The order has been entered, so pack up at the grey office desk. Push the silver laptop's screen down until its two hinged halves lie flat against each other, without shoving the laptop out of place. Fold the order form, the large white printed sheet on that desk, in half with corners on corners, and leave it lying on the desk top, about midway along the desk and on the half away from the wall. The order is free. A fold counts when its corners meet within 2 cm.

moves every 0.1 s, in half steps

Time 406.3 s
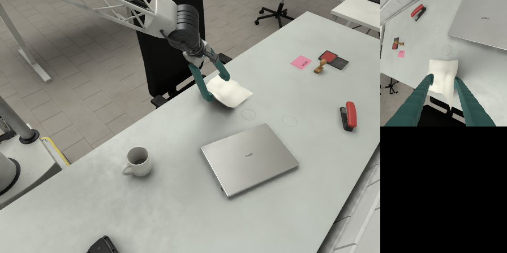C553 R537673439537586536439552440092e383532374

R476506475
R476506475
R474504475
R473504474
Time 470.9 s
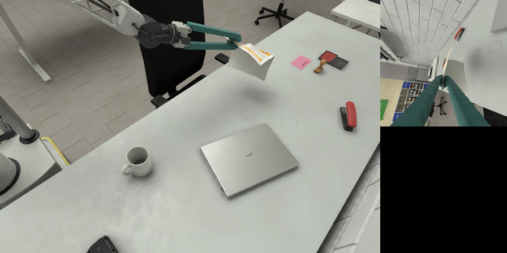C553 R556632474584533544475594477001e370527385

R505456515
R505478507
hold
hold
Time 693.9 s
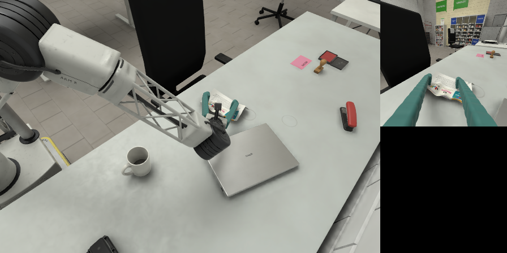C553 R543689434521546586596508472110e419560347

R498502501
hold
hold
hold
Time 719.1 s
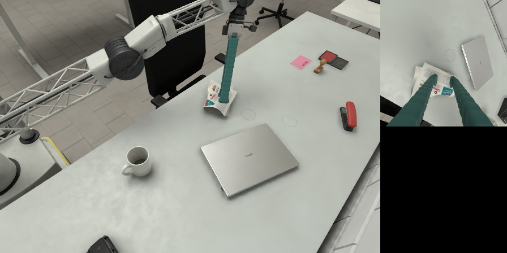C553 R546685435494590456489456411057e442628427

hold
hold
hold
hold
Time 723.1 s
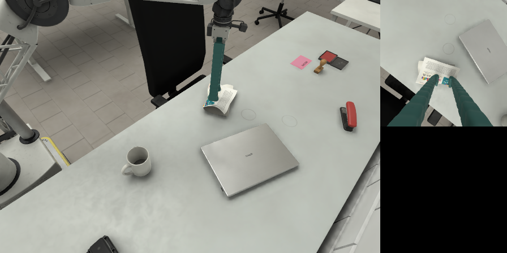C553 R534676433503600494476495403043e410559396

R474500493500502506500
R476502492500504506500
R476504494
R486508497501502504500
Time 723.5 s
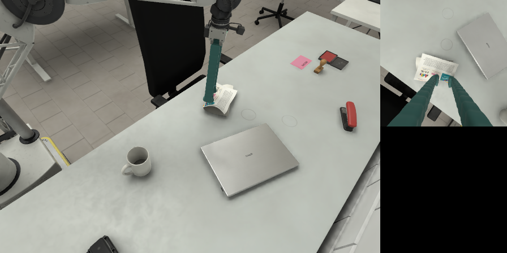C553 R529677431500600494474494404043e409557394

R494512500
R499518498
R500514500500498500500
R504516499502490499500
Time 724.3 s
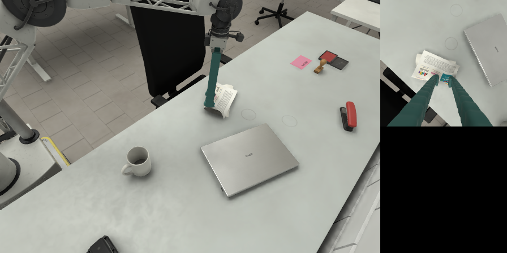C553 R530684431500600497487497401043e410558393

R511518500504486499500
R510518498504488499497
R509518497504488501496
R506510498504492499509
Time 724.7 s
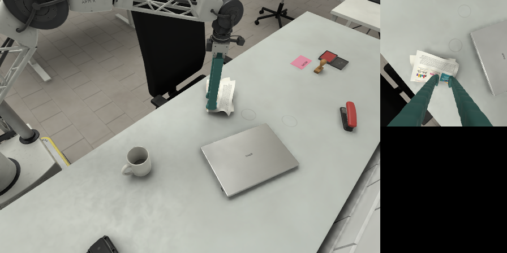C553 R532688431500600499497499400043e412559392

R502504499
hold
R500500500
hold
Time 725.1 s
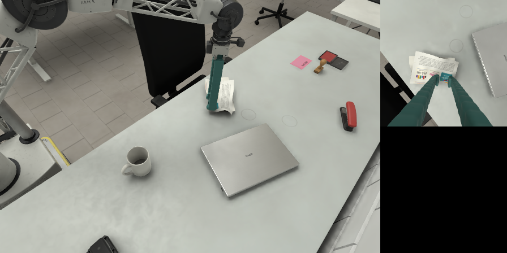C553 R532689431501600500498500400040e412559392

hold
hold
hold
hold
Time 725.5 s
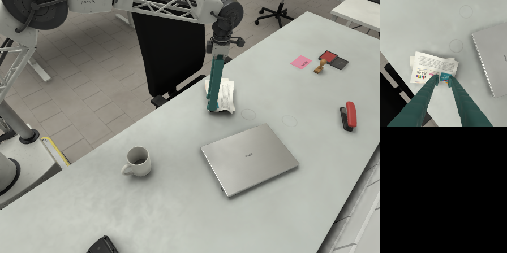C553 R533689431501600500498500400042e412559392

R500506500
R500512500
R499516498
R499514498
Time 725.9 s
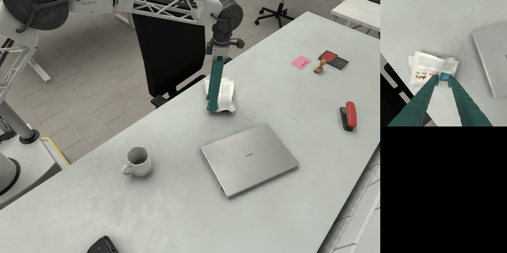C553 R533690431501600500498500400042e412559392

R500510500
hold
R500504500498500501497
R500502500500500500509
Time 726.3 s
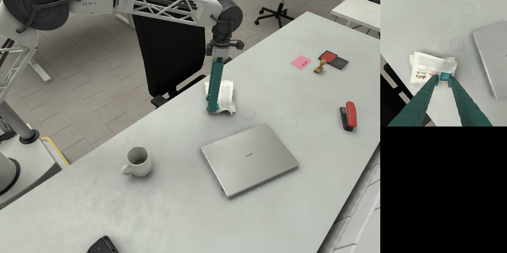C553 R533691431501600500498500400043e412559392

hold
R499502498500500500490
R500502500500500500504
hold
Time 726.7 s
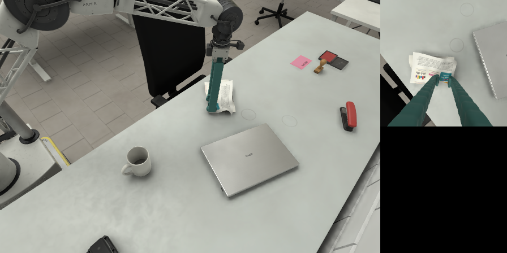C553 R533691431501600500498500400040e412559392

hold
hold
R497500499500500500497
hold
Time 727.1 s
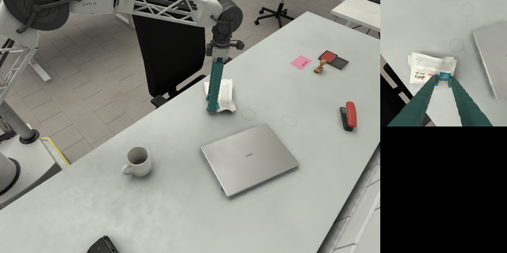C553 R533692431501600500498500400043e412559392

hold
R500500500500500500509
R500500500
hold
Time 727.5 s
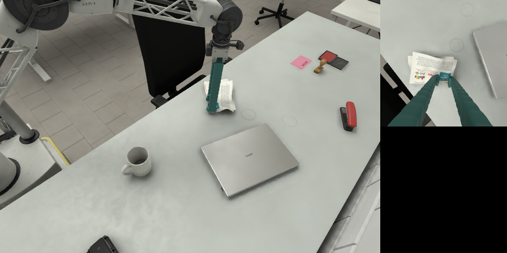C553 R533692431501600500498500400040e412559392

R500504500
R500510500
R500512500
R499514498
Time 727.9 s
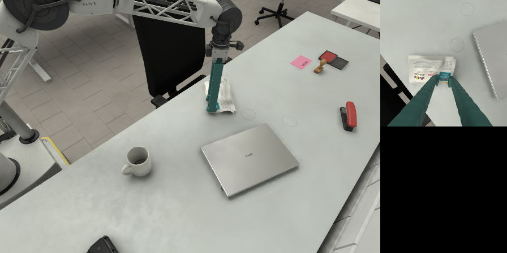C553 R533692431501600500498500400042e412559392

hold
R499514498
hold
R500516500
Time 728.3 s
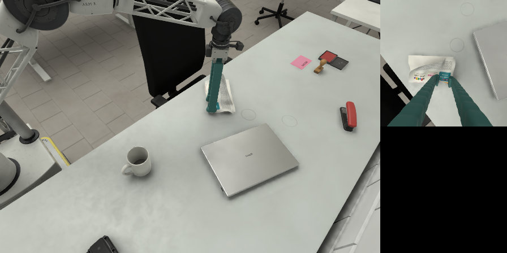C553 R533692431501600500498500400042e412559392

hold
R497516499
hold
R499516498
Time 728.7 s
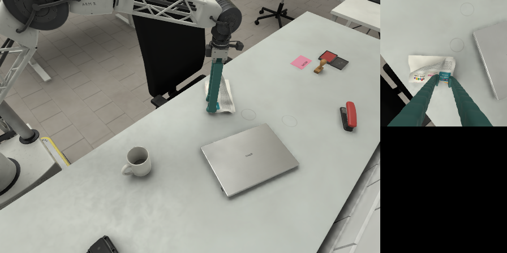C553 R533692431501600500498500400042e412559392

hold
hold
hold
R500510500499500503500
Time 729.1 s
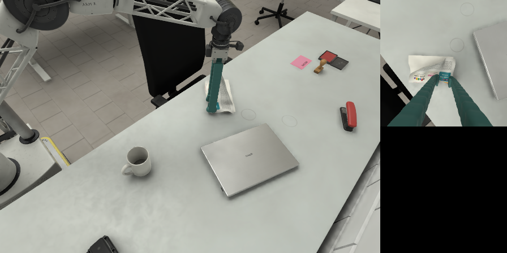C553 R533692431501600500498500400042e412559392

R500502500499500504500
R499494498
R499486498
R500480500
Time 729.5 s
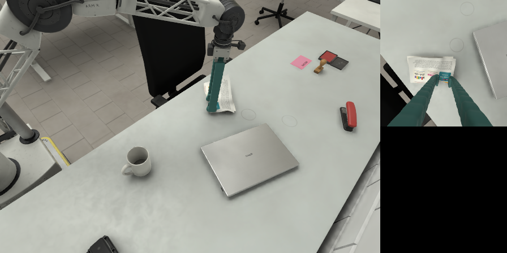C553 R533691431499600500498500400042e413561392

R500480500
R500482500
R500482500
R500482500
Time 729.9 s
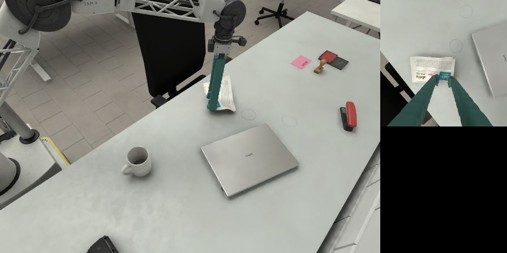C553 R533687431499600500498500400042e413560392

R499482498
R500482500
R500482500
R500484500
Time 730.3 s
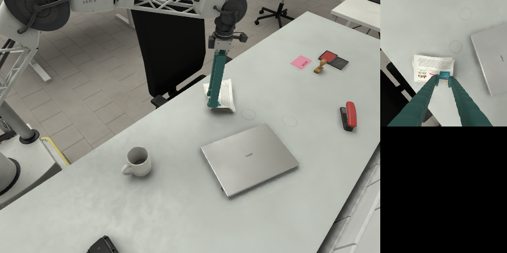C553 R533683431499600500498500400042e413560392

R499484498
R499490498
hold
R500498500
hold
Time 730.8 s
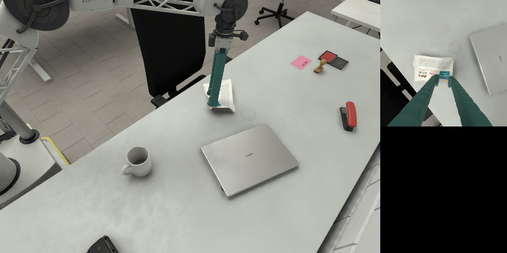C553 R533682431499600500498500400042e412559392

hold
R506494517
R515488535501498497500
R518486544499496498500
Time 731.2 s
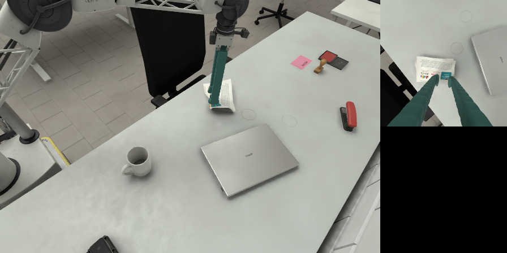C553 R534681435500600500499500400042e413561393

R517482541499496498497
R518484543
R518486543502496499500
R520494542
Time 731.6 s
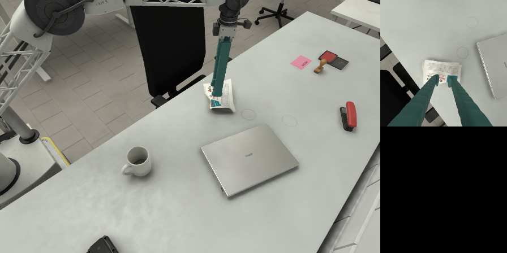C553 R538677443500600500502500400042e417567399

R517500541500496500500
R518504543500494500500
R518502544502494499496
R520502542502494499500
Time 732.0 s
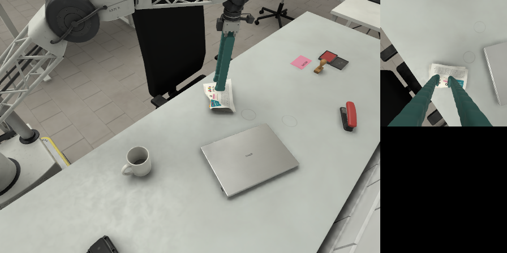C553 R542677451500600499505500400037e423576405

R520502542502494499500
R520506542500494500500
R518506538500494500500
R511524526
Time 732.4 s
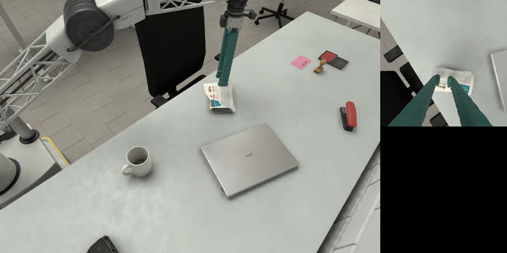C553 R546678461500600500510500400035e429587411

R503540509497500499500
R498548501496500499500
R500546500
R501530497497500499500
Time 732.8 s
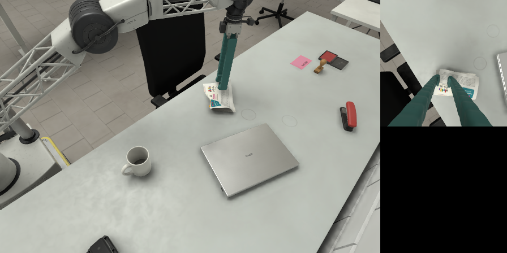C553 R547686462500600498510498401035e429590413

R499510498
hold
hold
hold
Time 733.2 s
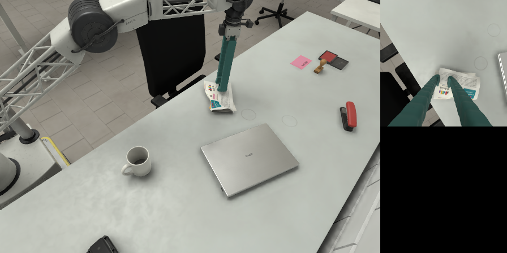C553 R547689462500600497510497401035e429589413

hold
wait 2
R500496500
hold
hold
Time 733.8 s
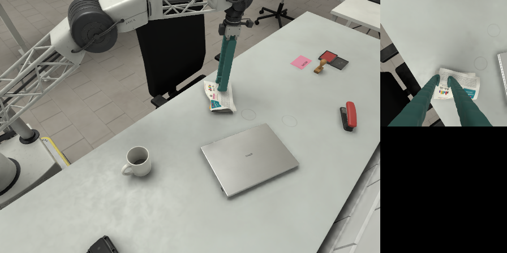C553 R547689462500600497510497401035e429589413

hold
R497504499502500499500
R497510499504500501500
R500510500504500501497
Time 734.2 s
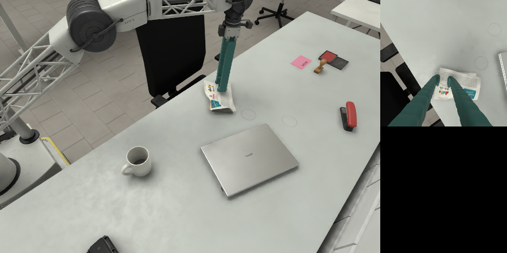C553 R546690462500600498510498401035e428588412

R502510499504500501500
R500506500
R499502498502500499508
hold
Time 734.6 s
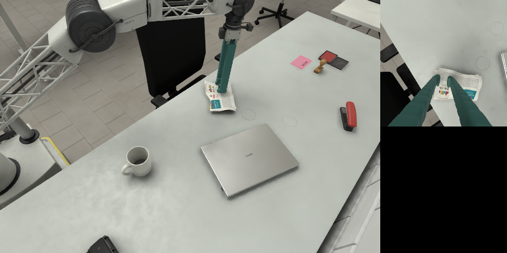C553 R547692462500600500510500400032e428587411

hold
hold
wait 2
R498502501
R498506501
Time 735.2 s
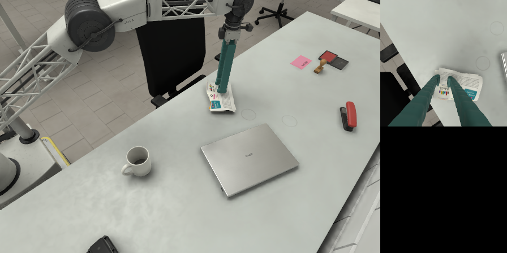C553 R547692462500600500510500400033e428587411

R500510500
R500514500
R499514498
R499516498
hold
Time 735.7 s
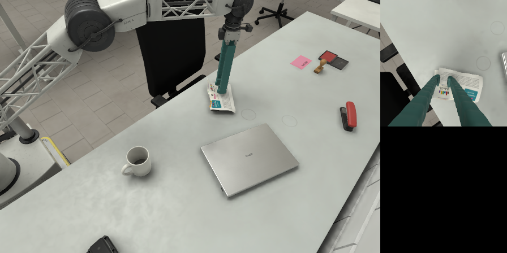C553 R547692462500600500510500401033e428587411

R500518500
hold
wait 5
R500512500
R500506500
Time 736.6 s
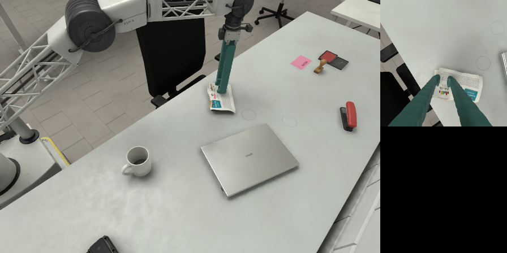C553 R547692462500600500510500401033e428587411

R500500500
R499494498
R499488498
R500484500
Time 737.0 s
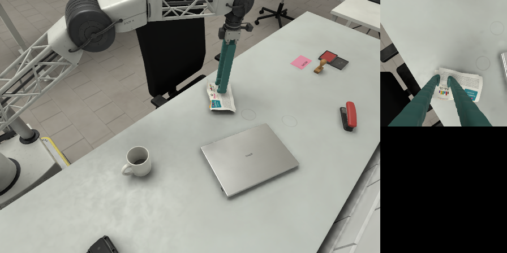C553 R547691462500600500510500400033e428587411

R500476500
R500470500
R499464498
R497468497
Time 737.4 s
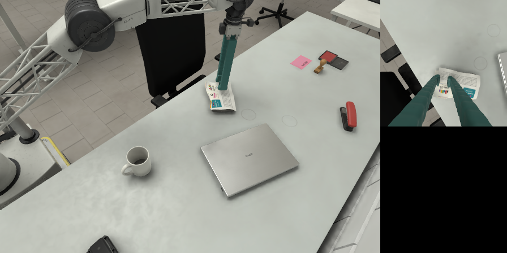C553 R547687462500600500510500400033e428587411

R489472487
R480478475
R476482468
R474482469
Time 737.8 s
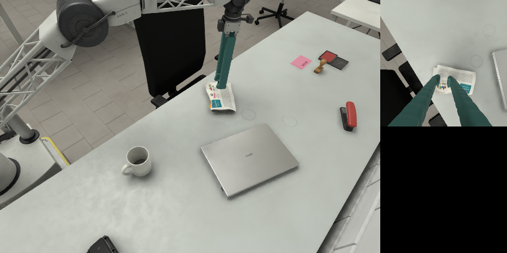C553 R544682459500600500510500400033e424580408

R472482470
R474484471
R484490480
hold
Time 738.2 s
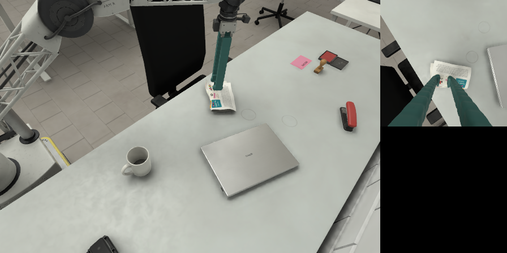C553 R539678453501600500510500400033e419571404

R499500498
hold
hold
R514502503
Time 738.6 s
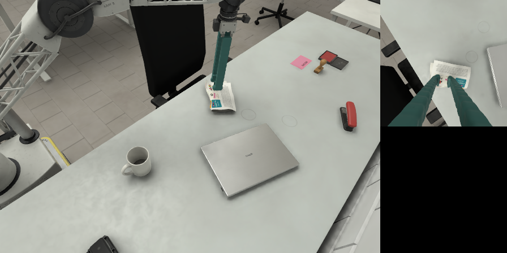C553 R539678452500600500510500400033e419571404

R526504507501502502500
R533510509
R533508509500502500500
R533506509
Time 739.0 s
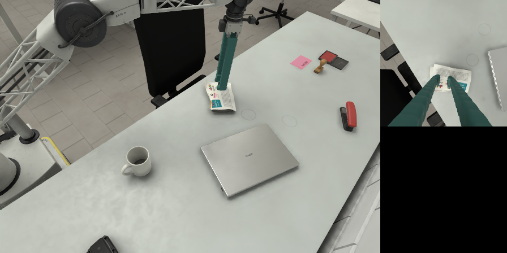C553 R544679454499600500509500400033e426581406

R531506510500502500500
R533508509500504500500
R531510508
R518516504
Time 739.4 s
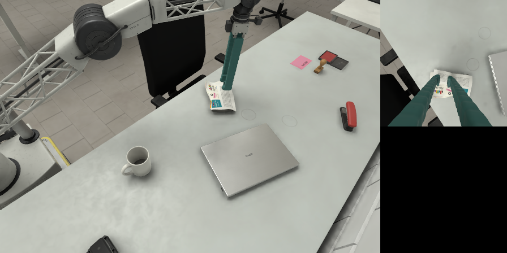C553 R552681456499600500507500400033e434594409

R507522502
R500524500
R498526501
R498526501
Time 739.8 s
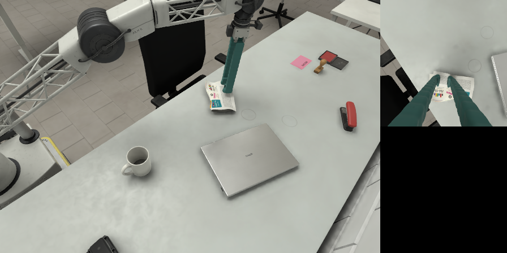C553 R552686456499600500507500400033e434595409

R500524500
R502522499
R499518498
R497510499
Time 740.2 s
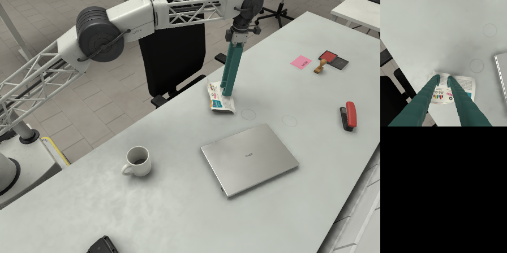C553 R552691456499600500507500400033e434594409

hold
hold
hold
R500502500
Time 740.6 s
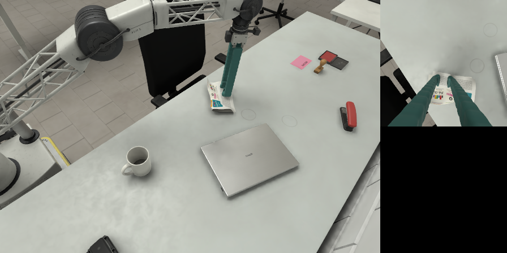C553 R552692456500600500507500400033e433593409

R500506500
R500508500
R500506500
R499508498
